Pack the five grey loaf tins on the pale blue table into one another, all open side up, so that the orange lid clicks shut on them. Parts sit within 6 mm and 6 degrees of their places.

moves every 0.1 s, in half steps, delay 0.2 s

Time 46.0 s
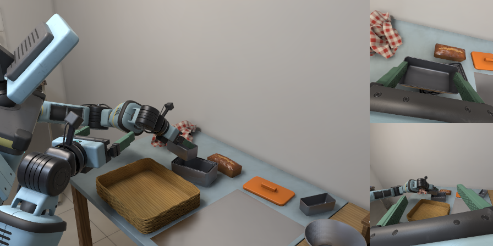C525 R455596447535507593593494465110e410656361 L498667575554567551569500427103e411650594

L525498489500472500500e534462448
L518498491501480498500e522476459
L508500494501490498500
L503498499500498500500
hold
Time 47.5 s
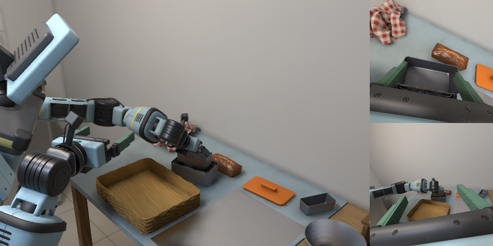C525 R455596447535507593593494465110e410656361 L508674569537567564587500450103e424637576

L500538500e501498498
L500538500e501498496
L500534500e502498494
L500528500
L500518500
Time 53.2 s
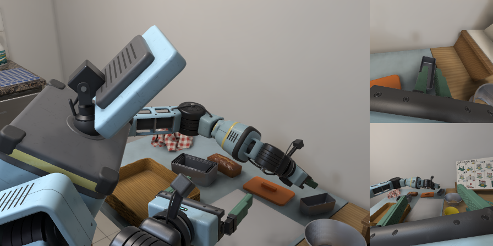C525 R514596390553507585585494448110e454656314 L605672514576559527533500406016e503630546

L518540510
L521552511
L523552512500498500500
L523546512
L523538508
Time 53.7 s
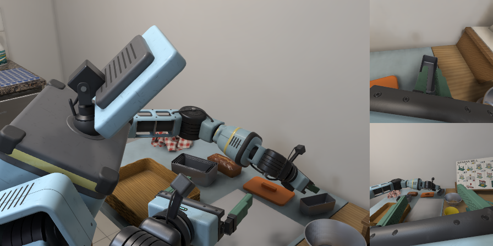C525 R514596390553507585585494448110e454656314 L608680515576559527533500406016e504634544

L521532507
L517526506
L509514503
L504508501501500498516
L500504500
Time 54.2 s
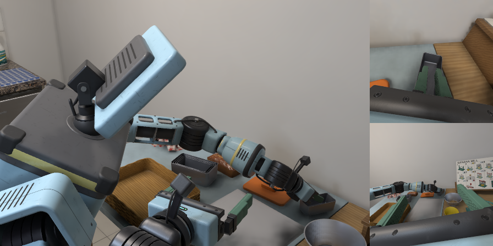C525 R514596390553507585585494448110e454656314 L614690518576559527534500406016e505640536

L500504500
hold
hold
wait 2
L500476500
L500448500
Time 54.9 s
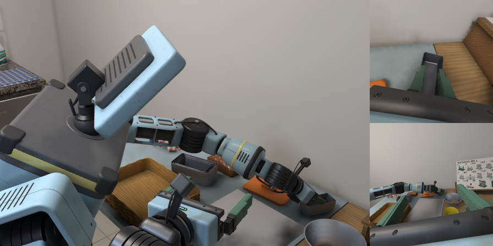C525 R514596390553507585585494448110e454656314 L614691518576558527534500406028e505640535

L500424500
L497420503
L484422505500504500500e494452538
L466434512499506502500
L437460523499512502500
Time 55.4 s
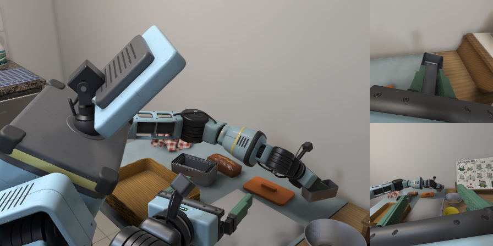C525 R514596390553507585585494448110e454656314 L614675518577558527533500406028e505634540

L412488530500516500500
L402502535500518500500
L401504532499520502500
L401502532499520502500e422496588
L403502533498518499500e419492578
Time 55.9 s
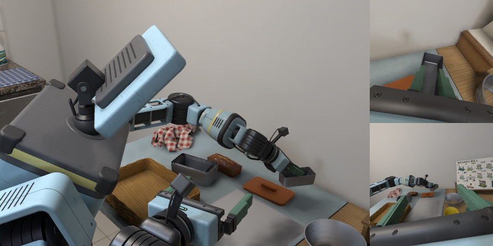C525 R514596391553507585585494448110e454656314 L593668525579559517520500402028e494627563

L403502533498518499500e413492572
L401502532499520502500e404496567
L401502532499520502500e398496561
L401502532500518500500e394492553
L399502530500520500500
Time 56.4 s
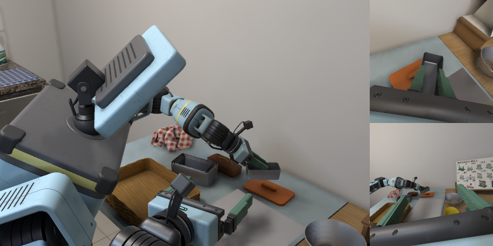C525 R514595390553506585585494448110e454656314 L566667534581559502502500400028e470626585

L399500530497520501500
L401502532497520501500
L403502533500520500500
L401502532500518500500
L399500530500518500500
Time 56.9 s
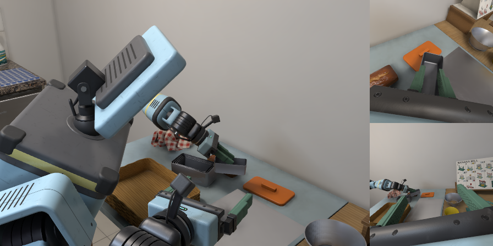C525 R514596391553507585585494448110e454656314 L539668543580559487484500401028e438624596

L399500530500520500500
L403502531497520501500e375472471
L422500527498516499500e405466468
L441500520498512499500e437450473
L448502516500510500500e454448474
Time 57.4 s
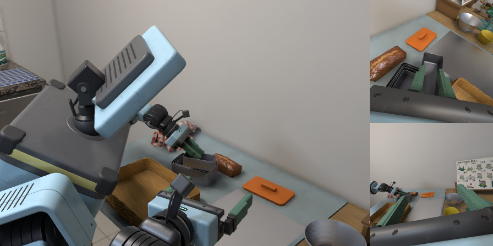C525 R514596391553506585585494448110e454656314 L512668551576559473467500405028e402619593

L447500520500510500500e449466470
L442498521500510500500
L438498521500512500500
L439498518500514500500
L446500516501512498500
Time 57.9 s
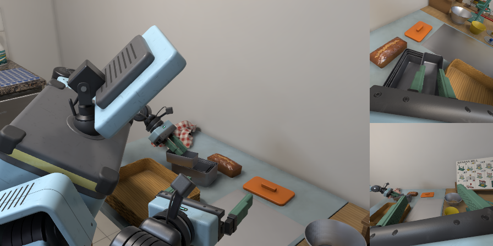C525 R514596390553507585585494448110e454656314 L496668557573559466458500409028e385611585

L458500511501510498500
L477500505
hold
hold
hold
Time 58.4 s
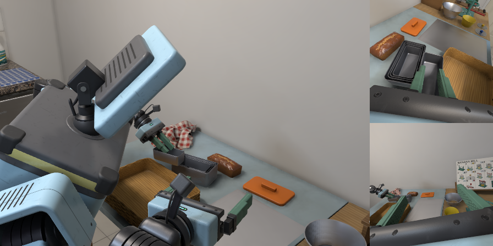C525 R514596390553507585585494448110e454656314 L485668560571559461451501413028e371619575

L523502508
L546504515
L561506520499500502500e561506546
L566506522
L569504521
